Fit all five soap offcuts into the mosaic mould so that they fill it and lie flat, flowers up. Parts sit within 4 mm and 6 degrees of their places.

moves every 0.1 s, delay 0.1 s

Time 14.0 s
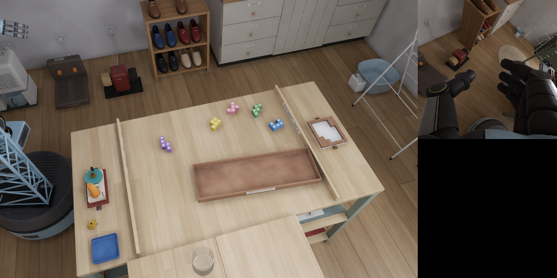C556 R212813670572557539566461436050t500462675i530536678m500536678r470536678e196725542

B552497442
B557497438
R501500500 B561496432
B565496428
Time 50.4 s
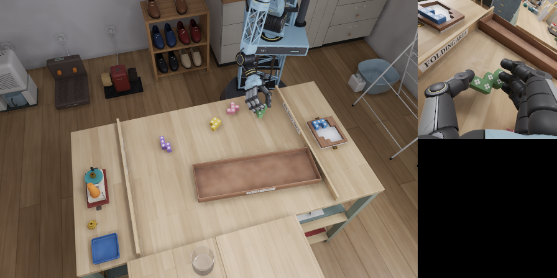C556 R576832529533549419420469449052t500460676i530536678m500536678r470545679e576695627

R527492466490515497500
R528493467490515498500
R529495469491515499500
R530495471492515500500
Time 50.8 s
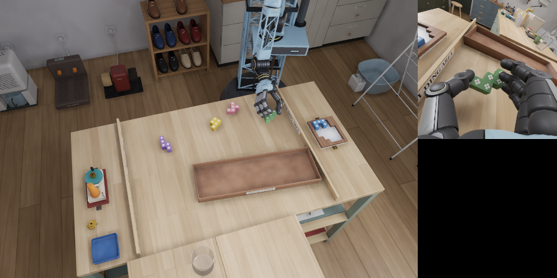C556 R586828515517537409410467470052t500460676i530536678m500536678r470545679e584696620

R531496472493515500500
R532496472493515500500
R533497473494516500500
R534498475495516501500
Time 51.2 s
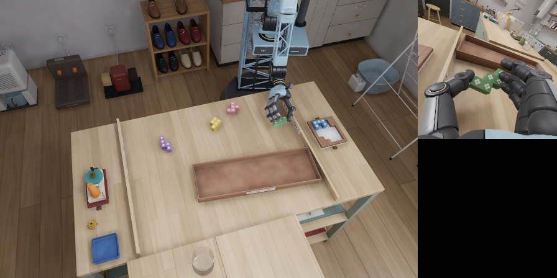C556 R598825504499528404406466492052t500460676i530536678m500536678r470545679e595700613

R536498476496516501500
R536498477497517501500
R537499478497518501500
R538499480498518501500e545513491
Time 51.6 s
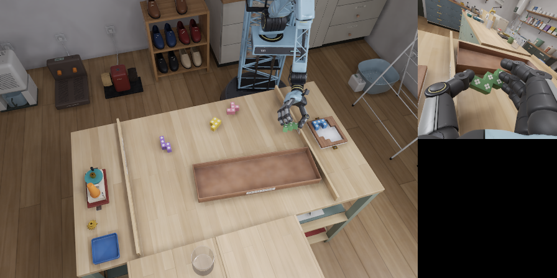C556 R611824494477523405407466514052t500460676i530536678m500536678r470545679e610704606

R540500481500518501500e540514490
R541500483501519500500e527517486
R544501484503521499500e513522478
R546503485504523498500e509528473
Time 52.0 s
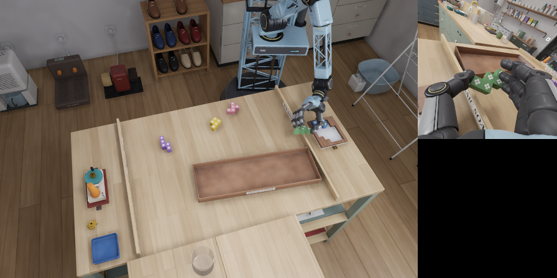C556 R626823487454523414414465537052t500460676i530536678m500536678r470545679e625711601

R547503488506524496500e517531474
R547505492507525494500e525532477
R546506497508525492500
R543509501509525490500
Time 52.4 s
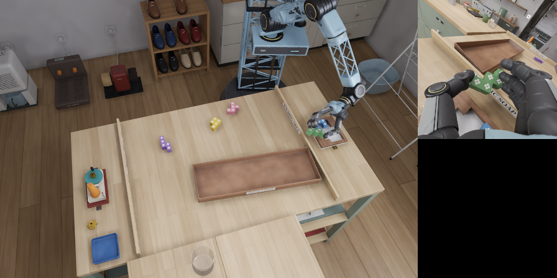C556 R644825483431533436428466561052t500460676i530535678m500536678r470545679e632723590

R538513504509523488500
R530515505507520488500
R521517505505515489500
R512517504503510493500
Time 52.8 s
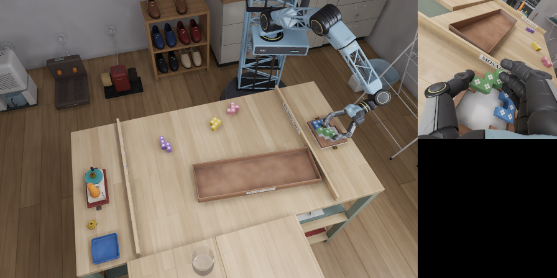C556 R658830485422551464444468577052t500460676i530535678m500535678r470545679e641737582

R506514503502505496500
R502509501
R500503500500500499500
hold
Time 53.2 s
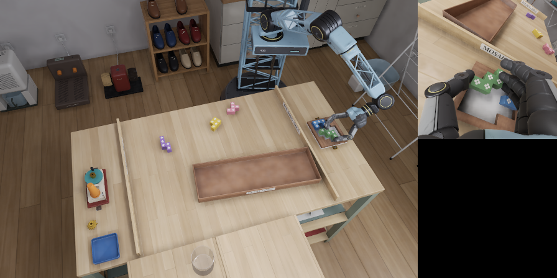C556 R661835486423556470447469579052t500460676i530535678m500535678r470545679e642743579

hold
hold
R500502501
R500504502500500499500
R500506502
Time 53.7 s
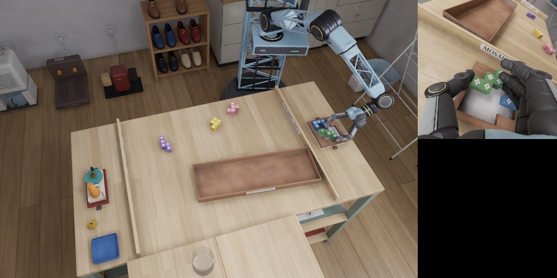C556 R661835486423556470447470579052t500460676i530535678m500535678r470545679e642743579

R500506502
R500506502
R500506501
R499506500500501499500
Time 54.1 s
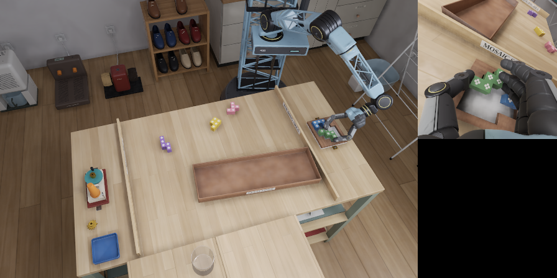C556 R661837487423557470447470579052t500460676i530535678m500535678r470545679e642743579

R499507499
R499507499
R499507498
R499505499500501500500
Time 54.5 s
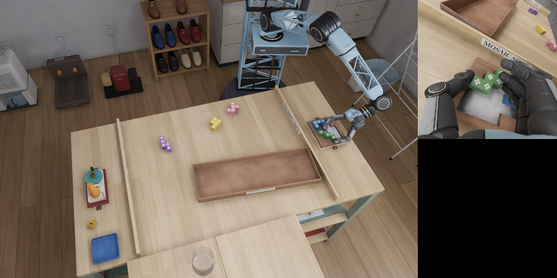C556 R661839487424558471447471580052t500460676i530535678m500535678r470545679e642744578

hold
R500501500500500500500
hold
hold
hold
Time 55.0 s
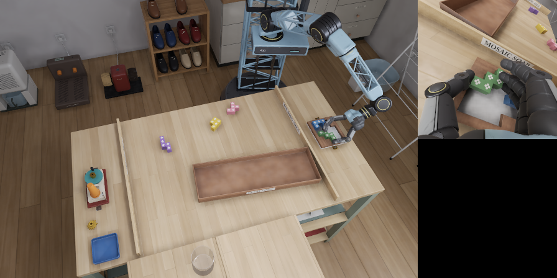C556 R661840487424557471448471580052t500460676i530535678m500535678r470545679e642745577

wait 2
R499501500t500505500r500491499
Rt500501500r500497500
Rt500499500r500501500
Ri500501500m500501500
Rt500499500i500502500m500502500
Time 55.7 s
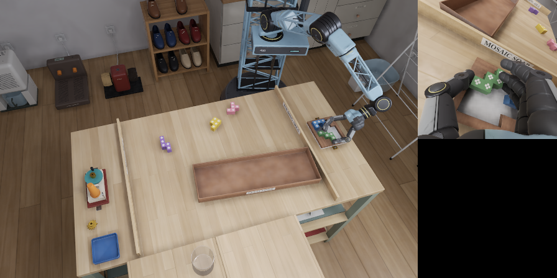C556 R661840487424558471448471580052t500460676i530536678m500536678r470547679e642745577

Rt500498500r500501500
Rt500495500i500504500m500504500r500503500
Rt500490500i500509500m500509500r500506499
Rt500489500r500505499
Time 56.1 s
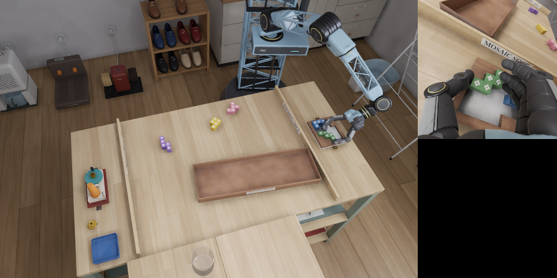C556 R661840487424557471448471580057t500458676i530539678m500539678r470549679e642745577

Rt500490500r500502499
Rt500497500r500498500
Rt500501500r500497500
R500498501r500497500
R499488501r500497500
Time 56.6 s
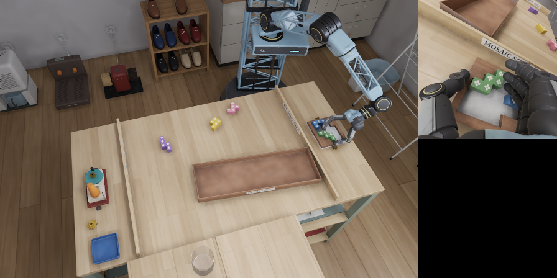C556 R661840486423557471448471580072t500450676i530545678m500545678r470551678e642745577

R494478503r500497500
R477475509500502500500r500497500
R459478516500504500500
R446484521500505500500
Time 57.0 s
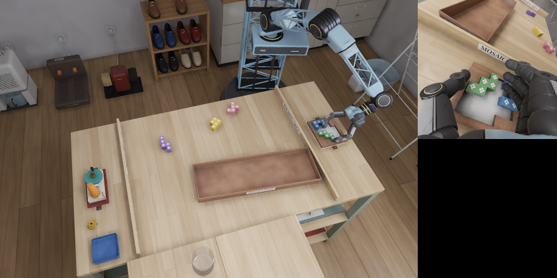C556 R658833488423557471448471580071t500451676i530545678m500545678r470548678e639739580

R442488523501505500500t500498500i500503500m500503500r500502500
R440493524501505500500
R439494524501506500500
R439495525500506500500t500499500
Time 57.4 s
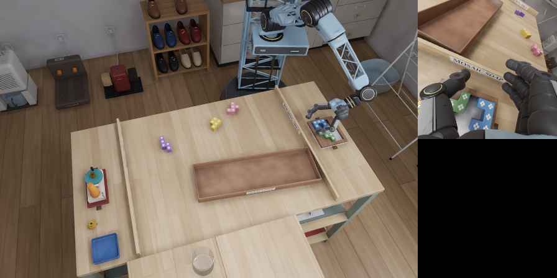C556 R635828497422557476453471583074t500450676i530547678m500547678r470548678e625726586

R440496524500506500500
R440498524500506500500
R440499524501506500500
R440500525501505500500
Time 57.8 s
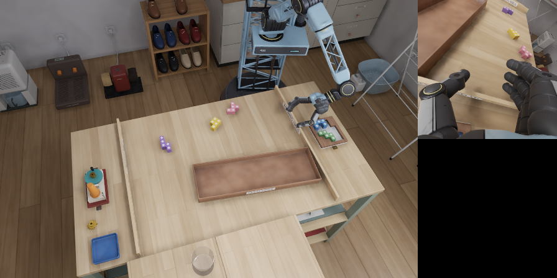C556 R611826507420557482459471587075t500449676i530548678m500548678r470549678e614716593

R440500524500505500500
R440501524500505500500
R440503524500506500500
R439503525500506500500
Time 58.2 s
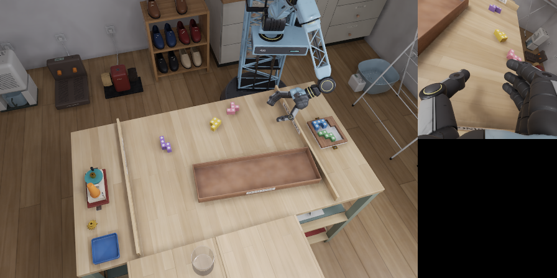C556 R587826517419557487465471589075t500449676i530548678m500548678r470549678e604708600

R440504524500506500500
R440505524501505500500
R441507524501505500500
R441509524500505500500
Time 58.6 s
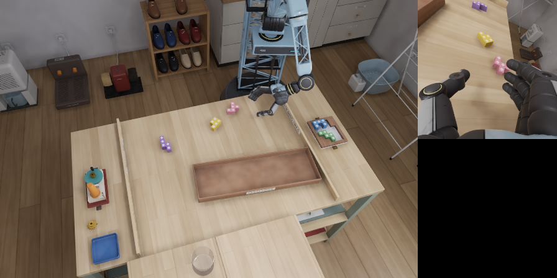C556 R563827527418557493472471592075t500449676i530548678m500548678r470549678e595704606

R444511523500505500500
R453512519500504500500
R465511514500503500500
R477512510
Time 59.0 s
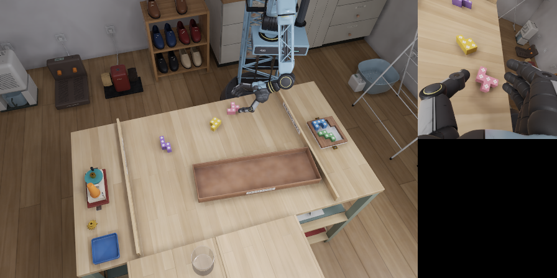C556 R541831536418558499478471593075t500449676i530548678m500548678r470549678e587703609

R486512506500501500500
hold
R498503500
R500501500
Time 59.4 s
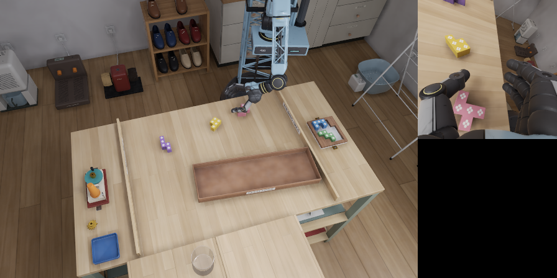C556 R534835539418558500480471593075t500449676i530548678m500548678r470549678e585704608

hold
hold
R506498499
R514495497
